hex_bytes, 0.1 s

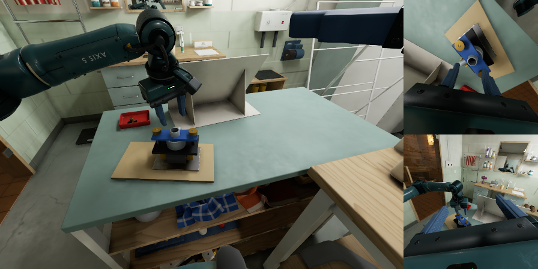R 138 -1 229, -68 7 73, 67 -32 66, 110. L -80 249 394, 1 98 21, -79 14 -60, 50. Base. Camera 436, 0 62 78, 100 0 0

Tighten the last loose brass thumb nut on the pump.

8008008008008008000007A48407D08867AD56F8AF800800800
